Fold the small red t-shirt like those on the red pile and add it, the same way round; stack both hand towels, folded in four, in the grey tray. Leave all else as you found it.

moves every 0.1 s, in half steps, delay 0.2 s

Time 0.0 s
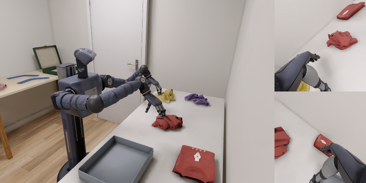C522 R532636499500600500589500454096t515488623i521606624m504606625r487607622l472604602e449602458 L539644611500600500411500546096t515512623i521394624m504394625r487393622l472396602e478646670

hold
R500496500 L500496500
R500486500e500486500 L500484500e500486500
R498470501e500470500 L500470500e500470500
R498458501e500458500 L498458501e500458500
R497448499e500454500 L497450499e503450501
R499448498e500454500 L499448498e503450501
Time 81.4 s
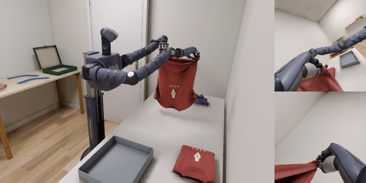C522 R608559570573564523561423520000t515538625i522552626m503550627r487547622l472549609e495585523 L548560601492582443511557581000t513457625i520445627m504446626r487453622l472451609e528569712

hold
hold
hold
hold
hold
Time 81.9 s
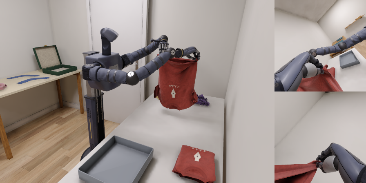C522 R608560569573564523561423520000t515538625i522552626m503550627r487547622l472549609e495586523 L549560601492582443510557581000t513457625i520445627m504446626r487453622l472451609e528569712

R499498498
L498500501
hold
hold
hold
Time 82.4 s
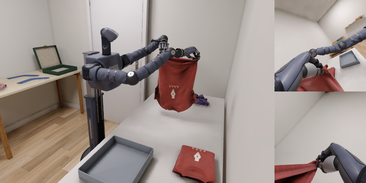C522 R608559569573564523561423520000t515538625i522552626m503550627r487547622l472549609e495586523 L549560601492582443510557581000t513457625i520445627m504446626r487453622l472451609e528569712

hold
hold
hold
hold
hold
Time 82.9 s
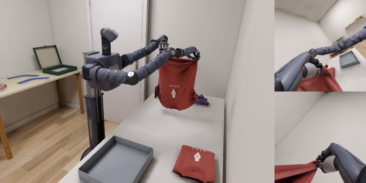C522 R608559569573564523561423520000t515538625i522552626m503550627r487547622l472549609e495586523 L549560601492582443510557581000t513457625i520445627m504446626r487453622l472451609e528569712

hold
hold
R503524503500500504500e498494494 L499524503502498499500
R508550505498500507500e498490490 L498550507506496498500
R510558503497500510500e493494488 L497558510506496500500
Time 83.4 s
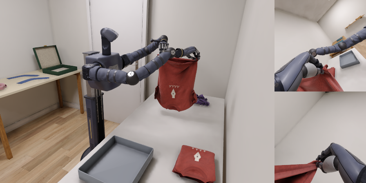C522 R608560569573564523561423520000t515538625i522552626m503550627r487547622l472549609e495585522 L549560601492582443510557581000t513457625i520445627m504446626r487453622l472451609e528570712

R504554500497500510500e500502494 L497554503506496500500
R498550490497500508500e495512487 L491550493506496500500
R494548479498500507500e491520482 L485548484506496500500
R487544466498500507500 L480544469506496498500
R481544456498500507500 L473542457506496498500
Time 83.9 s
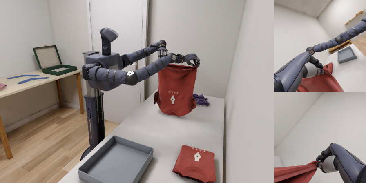C522 R609575569568570521567429521000t515538625i522552626m503550627r487547622l472549609e493587519 L548575602495585448507552585000t513457625i520445627m504446626r487453622l472451609e526573715

R475542447498500505500 L469542448504498500500
R473540442498500507500 L467540444504498500500
R474540444497500508500 L468540446504496500500
R475540447497500508500 L470540450504496499500
R477542453497500508500 L471542453506496500500e520464464
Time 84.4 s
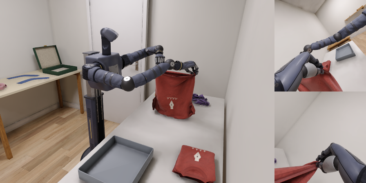C522 R604586556563575520571434522000t515538625i522552626m503550627r487547622l472549609e486593508 L540587589497588452505548588000t513457625i520445627m504446626r487453622l472451609e531570709

R479542457499500509500 L474544456506496500500
R479544457497500510500 L477542457506494500500
R479544457497498508500 L475544458506494500500
R479544457497498508500 L475544458508496499500
R481544456497500510500 L474546456509496501500e525468437
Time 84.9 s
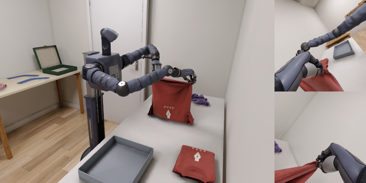C522 R597598543557580518576440524000t515538625i522552626m503550627r487547622l472549609e480598500 L534598577499590457501543590000t513457625i520445627m504446626r487453622l472451609e536559697

R481546458497500510500 L476546456507494502500e531490436
R482546460497500510500 L479546457506494500500
R480546460497500510500 L480544459506496500500
R480546459497500510500 L477544457506494500500
R480544459497500508500 L477546457506494500500
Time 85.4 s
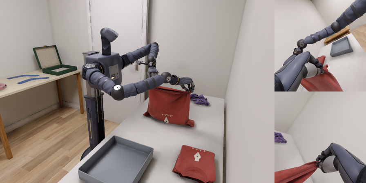C522 R592611532550585516581447526000t515538625i522552626m503550627r487547622l472549609e474602495 L527611566500593463498537593000t513457625i520445627m504446626r487453622l472451609e544557680

R480546459497500508500 L479546457508494499500
R480546459497500510500 L479544457509494501500
R481544458497500510500 L480544459507494502500
R482544460497500510500 L480544459506494500500e514528430
R482542460497500510500 L480544459506494500500e509524430
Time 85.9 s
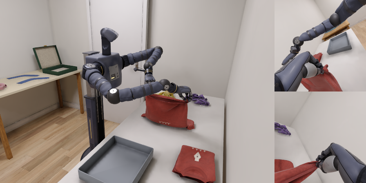C522 R586623521543589514585455527000t515538625i522552626m503550627r487547622l472549609e468606491 L521623555501596470493530595000t513457625i520445627m504446626r487453622l472451609e551566662

R480542460497500510500 L480542459508496499500
R480542460497500508500 L480542459508496499500
R480540460497500508500 L480540459506494500500
R481540462497500510500 L480540460506494500500
R482540464497502510500 L480540460507494502500
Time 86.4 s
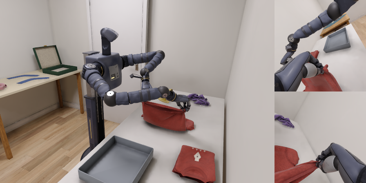C522 R581635510536593511588462528000t515538625i522552626m503550627r487547622l472549609e464609489 L516635544502597477490523597000t513457625i520445627m504446626r487453622l472451609e553573643

R481538462497504508500 L480540460507494502500
R481538462497502508500 L480540460506494500500e488520440
R481538462497502510500 L481538462506494500500
R484536463497502510500 L483536462506494500500
R484536463497504510500 L481536462507496502500
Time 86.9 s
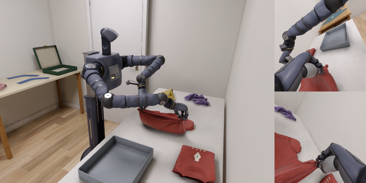C522 R575646499528596509591471528000t515538625i522552626m503550627r487547622l472549609e461611488 L510646533502599483485517597000t513457625i520445627m504446626r487453622l472451609e550579627

R484536465497504510500 L481536462507496502500
R482536464497502508500 L482536464507494502500
R483534466497502508500 L482534464506494500500
R483532468497502508500 L483532466504496500500e476514456
R490518480498502505500 L489520478503496501500e485506472
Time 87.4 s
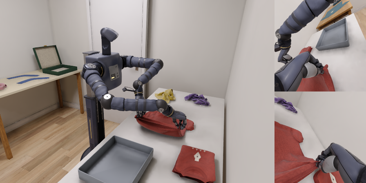C522 R570656490520598506594479526000t515538625i522552626m503550627r487547622l472549609e460613488 L505656524502599490480510597000t513457625i520445627m504446626r487453622l472451609e544585614

R497506493 Le493502488
L500498500500500500500
hold
hold
hold
